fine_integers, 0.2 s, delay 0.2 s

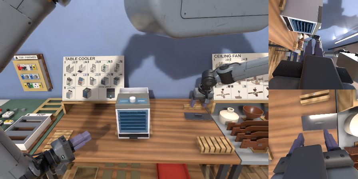R 270 -345 119, 30 -13 -94, -39 -92 0, 62. L 202 299 169, 38 -92 7, -2 7 100, 11. Base. Camera -309 277 608, 84 -32 -44, -36 -93 -3
26978,-34472,11869,29722,-5955,5010,6244,20224,29882,16910,14812,2980,3061,1091,0,0,0

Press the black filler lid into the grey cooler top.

27345,-37370,7269,29163,-7535,5158,6244,20239,29867,16916,14805,2978,3062,1090,10,-9,-3
